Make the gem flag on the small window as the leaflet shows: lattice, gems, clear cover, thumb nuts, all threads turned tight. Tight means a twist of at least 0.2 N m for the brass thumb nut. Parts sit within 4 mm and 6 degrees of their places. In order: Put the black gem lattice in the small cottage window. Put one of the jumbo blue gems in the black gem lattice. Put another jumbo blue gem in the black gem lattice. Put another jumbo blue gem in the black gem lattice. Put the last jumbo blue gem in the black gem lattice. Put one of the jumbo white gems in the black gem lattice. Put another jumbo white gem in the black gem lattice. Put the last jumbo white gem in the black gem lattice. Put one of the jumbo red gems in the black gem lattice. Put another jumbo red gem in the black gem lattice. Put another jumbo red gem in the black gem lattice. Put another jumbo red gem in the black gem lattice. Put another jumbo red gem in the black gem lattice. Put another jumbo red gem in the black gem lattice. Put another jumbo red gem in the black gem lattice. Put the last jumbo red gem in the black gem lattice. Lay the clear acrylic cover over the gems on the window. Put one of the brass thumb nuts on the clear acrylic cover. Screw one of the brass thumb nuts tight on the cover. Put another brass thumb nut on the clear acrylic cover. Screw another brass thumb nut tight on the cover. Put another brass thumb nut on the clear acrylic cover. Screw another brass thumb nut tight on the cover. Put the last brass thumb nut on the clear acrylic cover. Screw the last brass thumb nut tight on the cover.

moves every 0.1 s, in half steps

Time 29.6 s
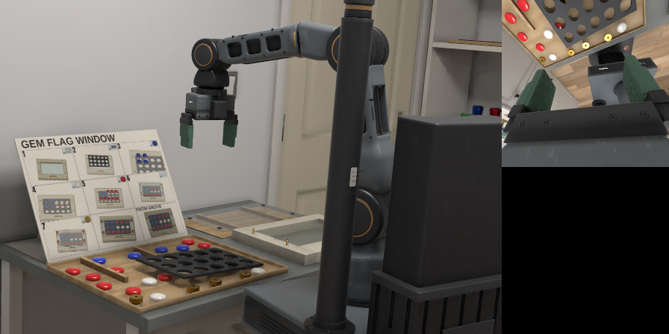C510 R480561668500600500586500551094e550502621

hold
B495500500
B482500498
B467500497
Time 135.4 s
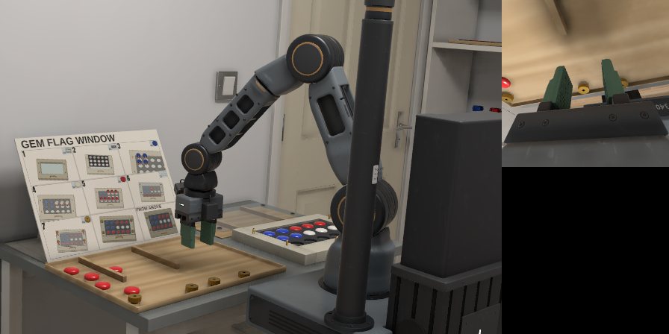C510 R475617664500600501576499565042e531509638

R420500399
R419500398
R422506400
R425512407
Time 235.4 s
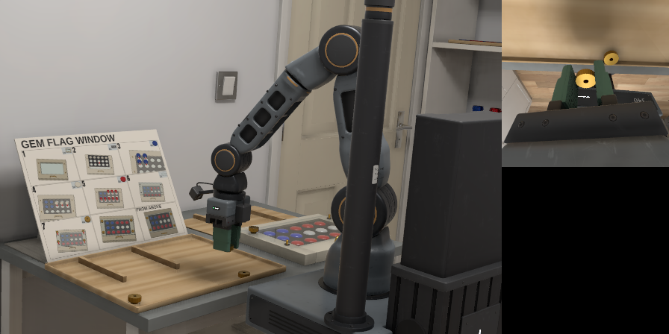C510 R496614657499600499550501586025e548503632

R585502600503468499500
R583502599503468499500
R583500599501468498500
R585500600501468498500
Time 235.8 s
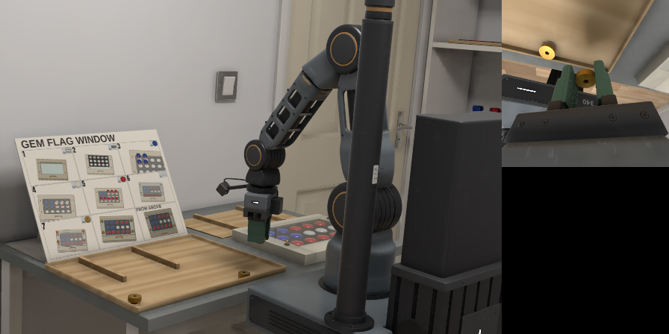C510 R514614678499600499529501596025e553503635

R584502601503468499500
R582502600503468499500
R584502601501468498500
R585500600501468498500
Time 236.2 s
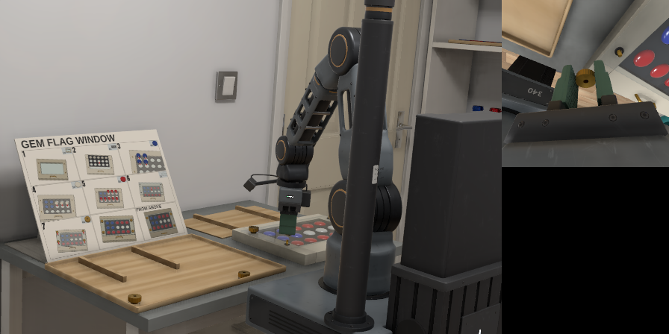C510 R532615699499600499505501600025e554504644

R584500601501468498500
R586502602501468498500
R586502602501468498500
R584502601503468499500
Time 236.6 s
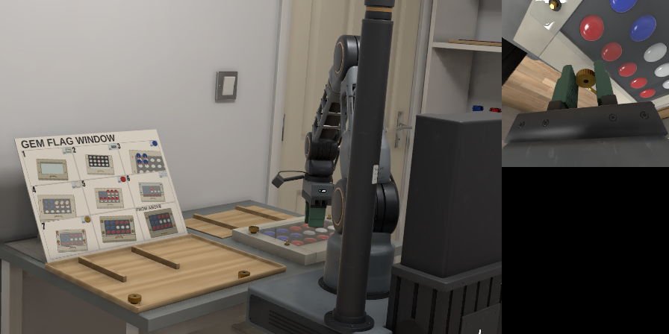C510 R551614720499600499482501598025e558508657

R584502601503468499500
R586502602501468498500
R587502604501468498500
R584504601501468498500
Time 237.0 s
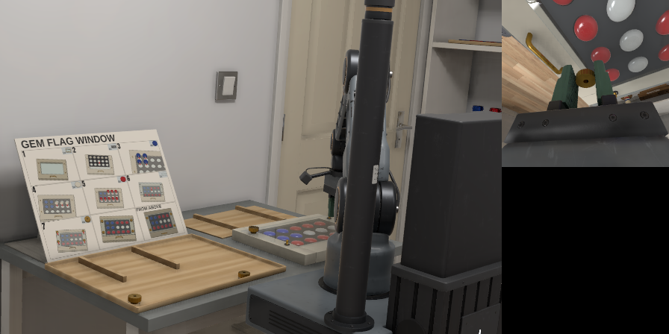C510 R569614741500600499460500591025e564517672

R576506591503472499500
R567508580502476501500
R548512558500484500500
R529516536501492498500
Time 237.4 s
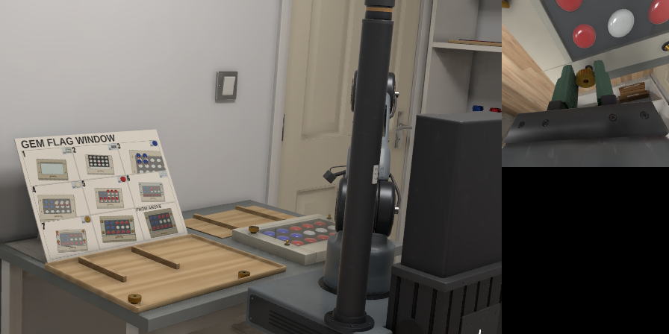C510 R583616758499600499444500583025e571528683

R513512516
hold
hold
R499500502
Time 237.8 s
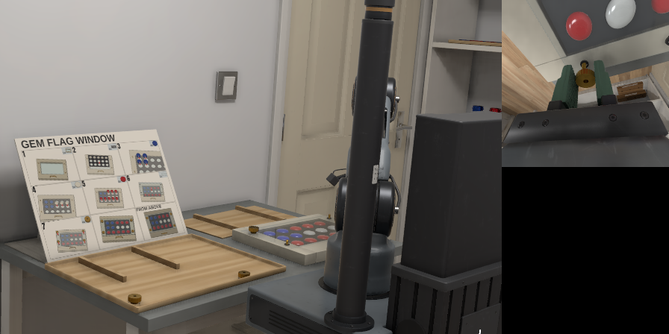C510 R585617760500600500443500582025e572530685

hold
hold
R503504499
R506508499
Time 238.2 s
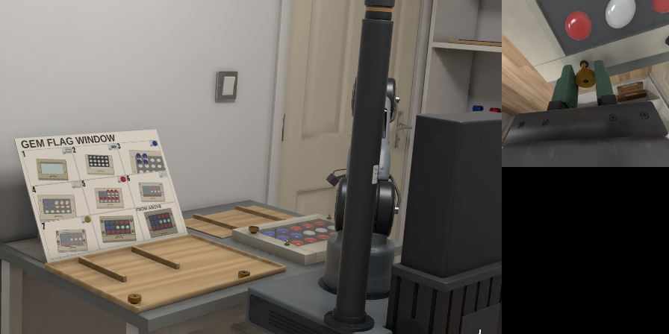C510 R585618760500600500443500582025e572530685

R506512499
R503510499
R503510499
R503510499
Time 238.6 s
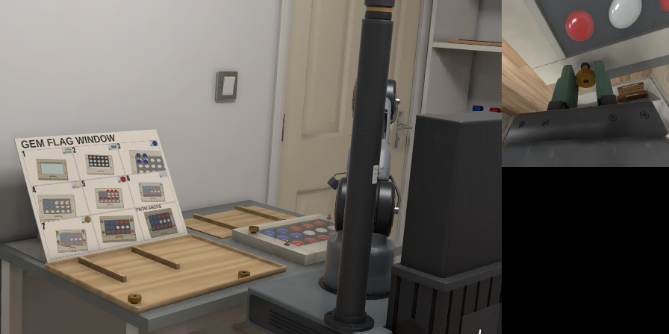C510 R586620760500600500444500583025e572531686

R503510499
R500510500
R500510500
R500510500
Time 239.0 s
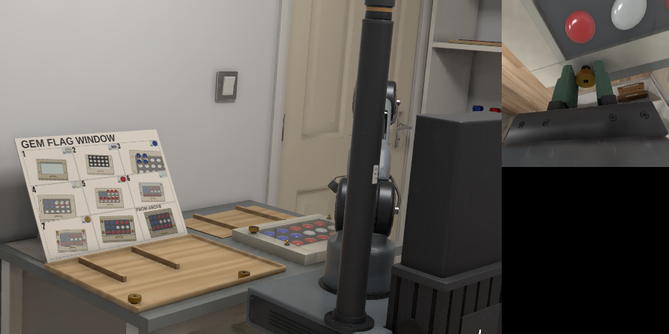C510 R586622759500600500444500583025e572532686

R500512500
R500510500
R500510500
R500500500
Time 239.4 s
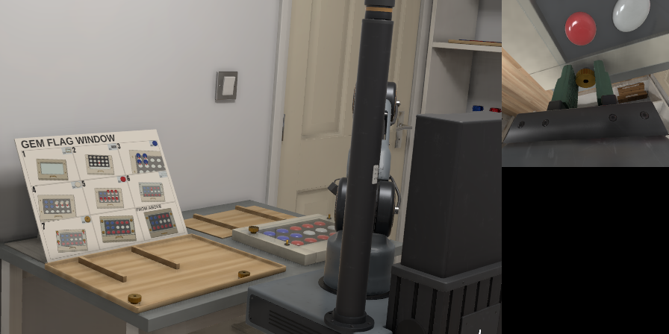C510 R587623759500600500444500583025e573532687

hold
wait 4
R499500502500500500510
R499500502500500500507
hold
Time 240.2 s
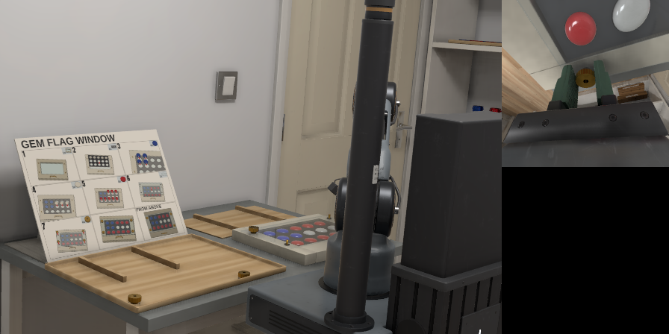C510 R587623759500600500444500583025e572532687

hold
hold
hold
hold
R503500502
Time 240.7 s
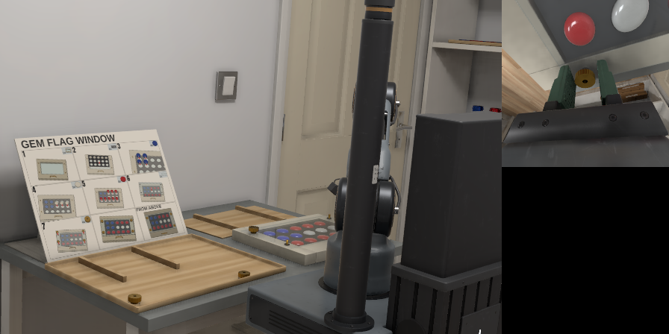C510 R586623760500600500443500583032e572532687

R507500504500500500489
hold
hold
hold
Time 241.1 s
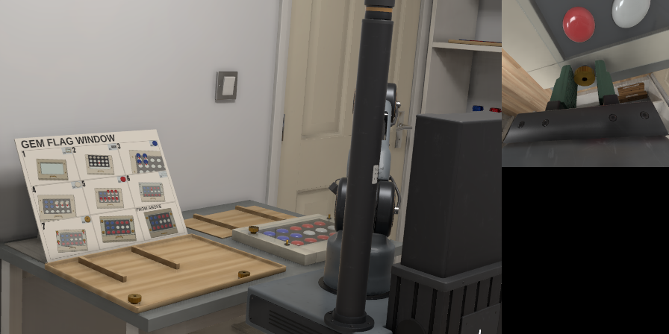C510 R587623760500600500444500583025e573533687

hold
hold
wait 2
R499500502500526500500
R499500502500556500500
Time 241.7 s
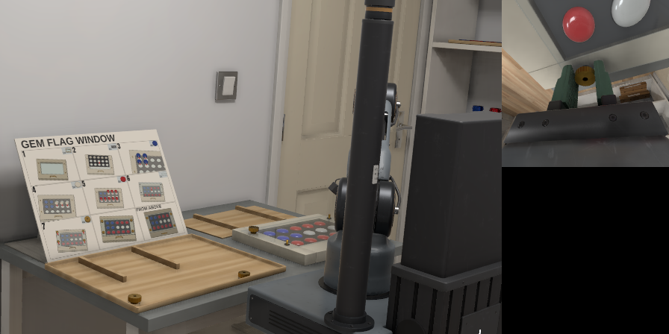C510 R587623760500600500450500586025e573533687

R499500502500582500500
R499500502500598500500
R499500502500606500500
R499500502500608500500
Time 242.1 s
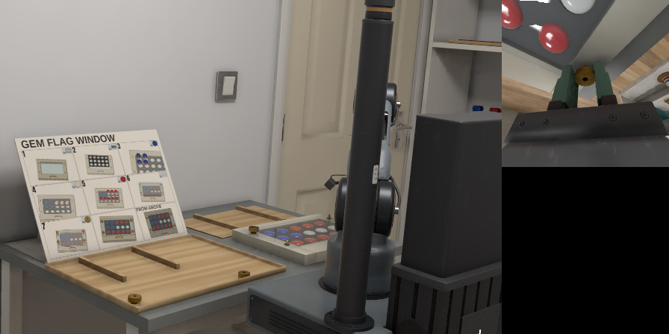C510 R587623760500600500515500599025e573533687

R499500502500608500500
R499500502500608500500
R499500502498608499500
R499500502498606499500
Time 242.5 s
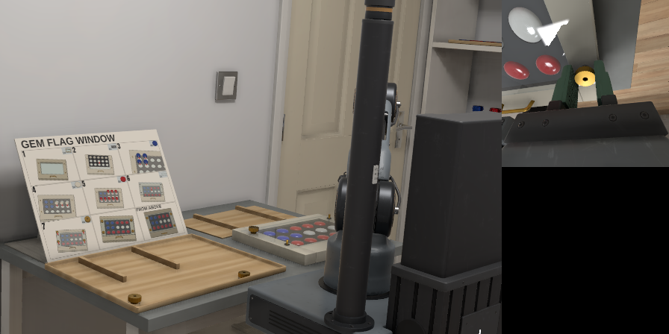C510 R587623760500600500581500559025e573533687

R499500502500610500500
R499500502500610500500
R499500502500610500500
R499500502500608500500
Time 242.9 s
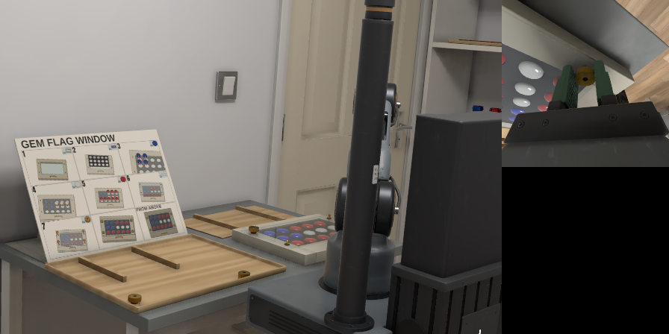C510 R587623760500600499599500483025e573533687

R499500502501608498500
R499500502501608498500
R499500502500608500500
R499500502500610500500
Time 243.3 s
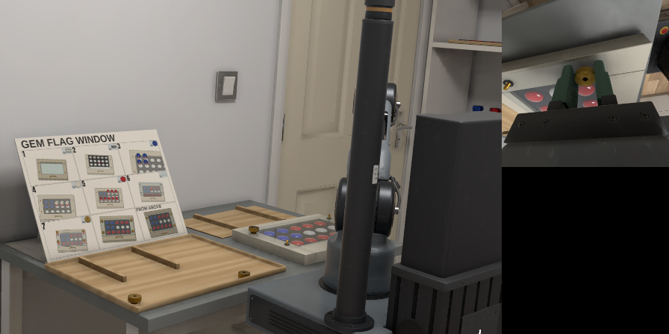C510 R587624760500600500557500418025e573533687

R499500502500608500500
R499500502500606500500
R500500500500608500500
R500500500498608499500
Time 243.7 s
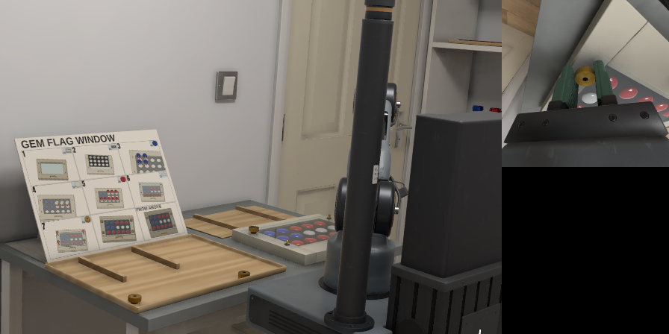C510 R587624760500600500481500402025e573533687

R500500500498610499500
R500500500500608500500
R500500500500606500500
R500500500500604500510
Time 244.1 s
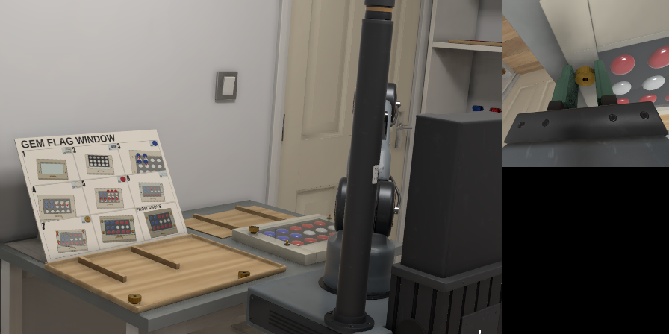C510 R587624760500600500416500445025e573533687

R500500500500590500507
R500500500500570500500
R500500500500538500500
R500500500500514500500
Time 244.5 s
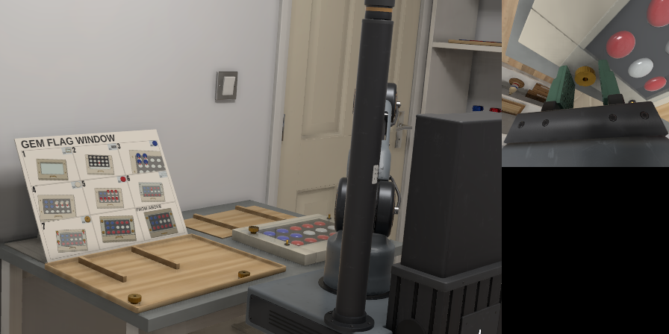C510 R587624760500600500400500493034e573533687

hold
hold
hold
hold
R500500500500472500500
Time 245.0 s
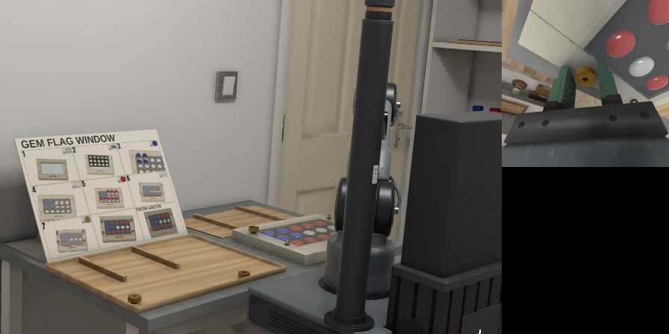C510 R587624760500600500400500492032e573533687

R500500500500444500500
R500500500500420500500
R500500500500404500500
R500500500500398500500
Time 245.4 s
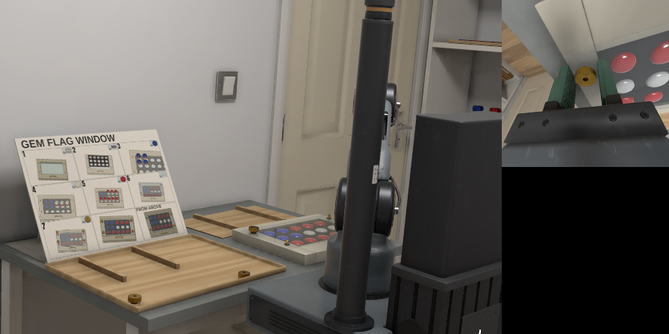C510 R587624760500600500424500435032e573533687

R500500500500394500500
R500500500500394500500
R500500500500394500500
R500500500500396500500
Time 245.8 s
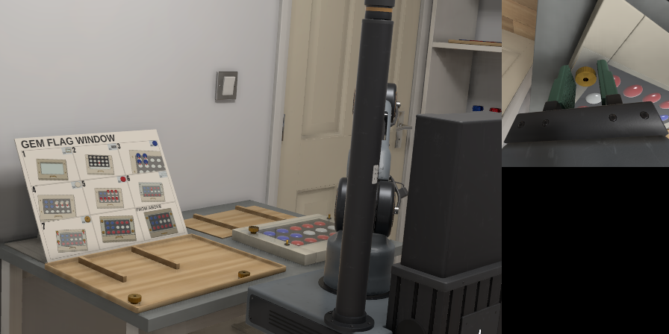C510 R587624760500600500491500400032e573533687

R500500500499396502500
R500500500499394502500
R500500500502394501500
R498500499502396501500
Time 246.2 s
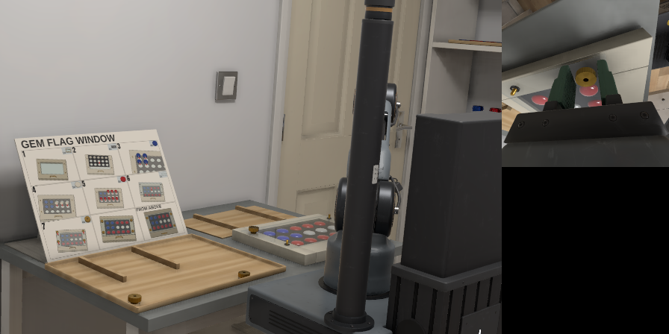C510 R587624760500600500564500423032e573533687

R500500500500396500500
R500500500500394500500
R500500500500394500500
R500498500500394500500
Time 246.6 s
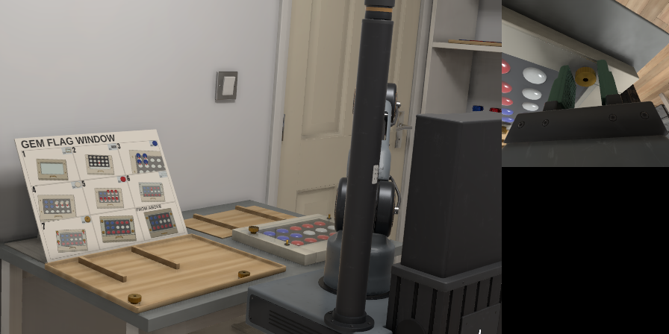C510 R587624760500600500600500491032e573533687

R500500500500394500500
R500500500500394500500
R500500500500394500500
R500500500500396500500
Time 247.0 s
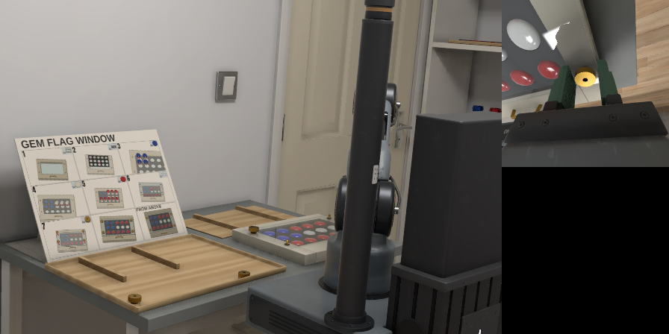C510 R587624760500600500576500565032e573533687

R500500500500396500500
R500500500500396500500
R500500500502394501500
R500500500501394503500
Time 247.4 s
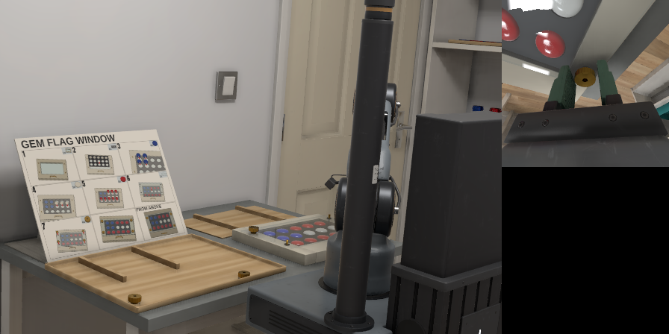C510 R587624760500600500509500600032e573533687

R500498500500398500489
R500500500500412500500
R498500499500432500500
R500500500500462500500
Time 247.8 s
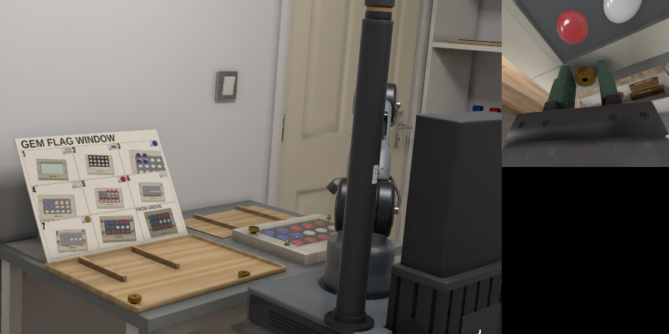C510 R587624760500600500452500588030e573533687

hold
hold
hold
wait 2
R499500502500526500500
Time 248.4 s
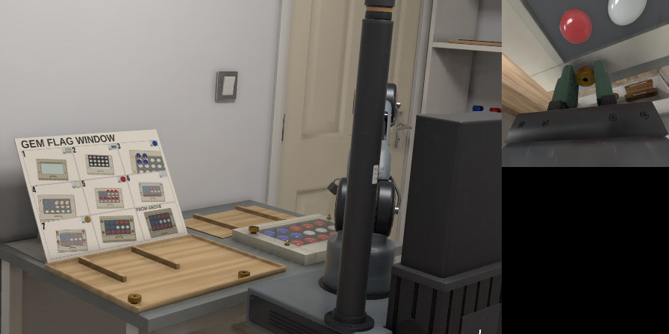C510 R587624760500600500452500588024e573533687

R499500502500554500500
R499500502500580500500
R500500500500598500500
R500500500500606500500
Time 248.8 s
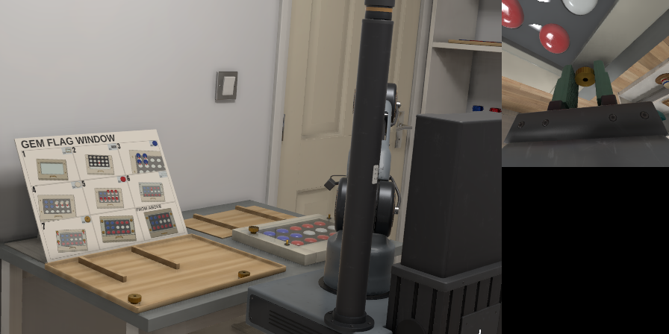C510 R587624760500600500513500599024e573533687

R500500500500606500500
R500500500498606499500
R500500500498606499500
R500500500498604499500
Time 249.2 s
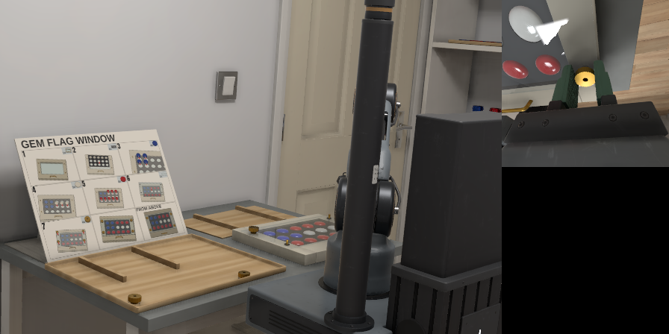C510 R587624760500600500579500561024e573533687

R500500500500606500500
R500500500500606500500
R500500500500606500500
R500500500500604500500
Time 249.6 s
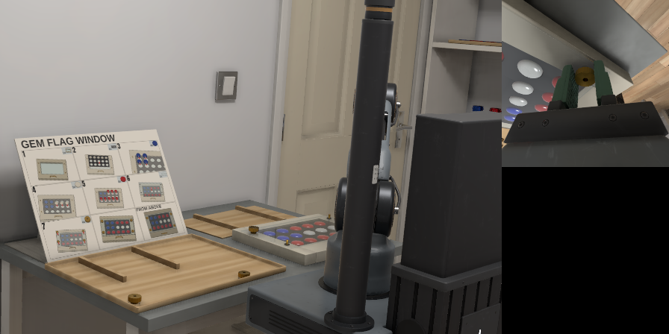C510 R587624760500600500599500488024e573533687

R500500500498606499500
R500500500498606499500
R499500502500606500500
R499500502500606500500
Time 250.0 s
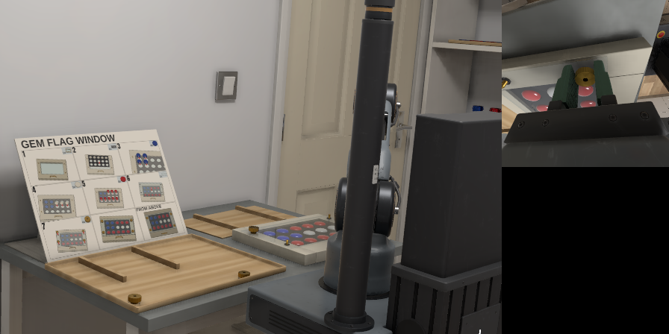C510 R587624760500600500561500421024e573533687

R499500502500604500500
R499500502498604499500
R499500502498606499500
R499500502500606500500
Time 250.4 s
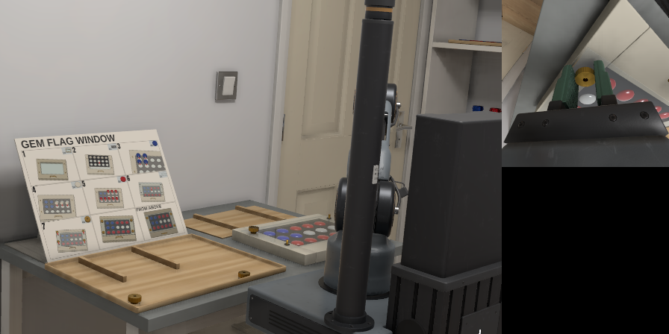C510 R587624760500600500488500401024e573533687

R499500502500606500500
R499500502500604500500
R499500502498606499500
R499500502498606499500
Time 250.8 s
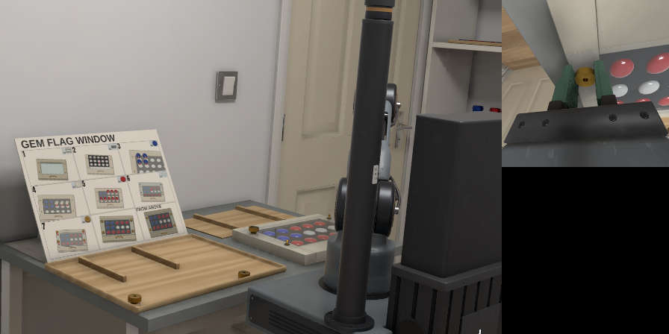C510 R587624760500600500421499439024e573533687

R499500502500602500510
R499500502500586500507
R499500502500568500500
R499500502500538500500
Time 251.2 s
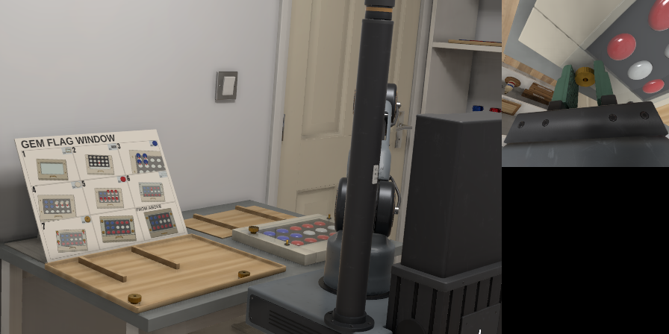C510 R587624760499600500400499492028e573533687

R499500502500514500500
hold
hold
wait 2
R500500500500474500500
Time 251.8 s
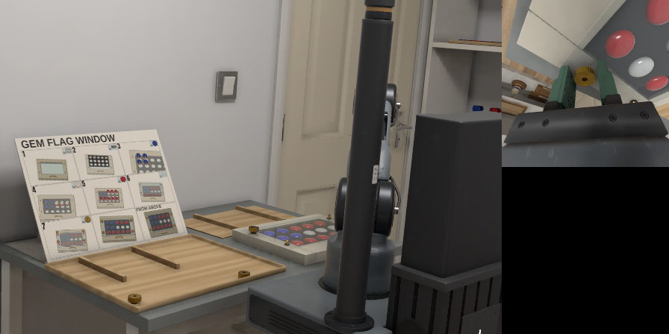C510 R587624760499600500400499492031e573533687

R500500500500446500500
R500500500500420500500
R500500500500404500500
R500500500502396501500
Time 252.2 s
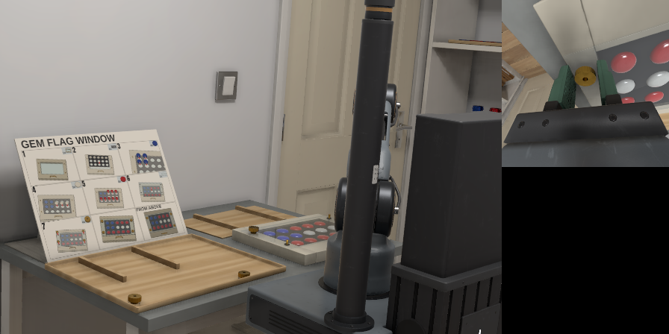C510 R587624760500600500423500436031e573533687

R500500500502394501500
R501500498500394500500
R500500500500394500500
R500500500500394500500
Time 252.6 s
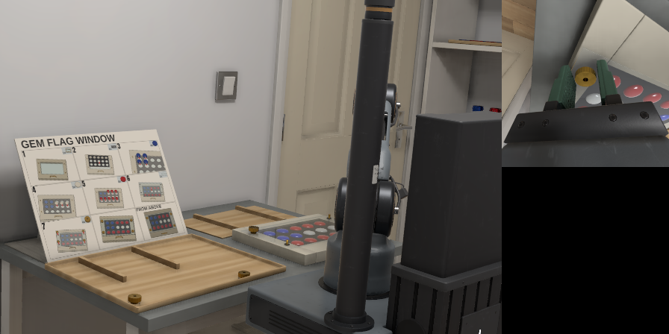C510 R587624760500600500491500400031e573533687

R500500500500394500500
R500500500500394500500
R500500500502396501500
R500500500502396501500
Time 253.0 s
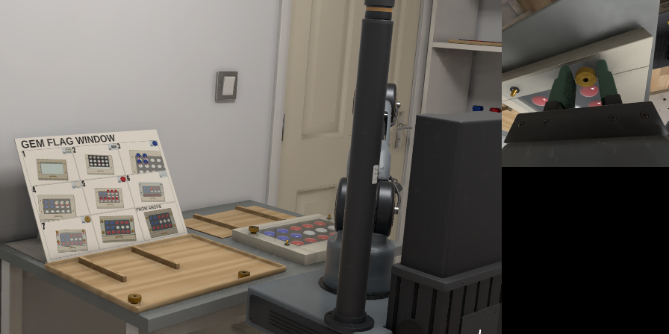C510 R587624760500600500564500423031e573533687

R500498500500394500500
R500498500500394500500
R500500500500396500500
R500500500500394500500
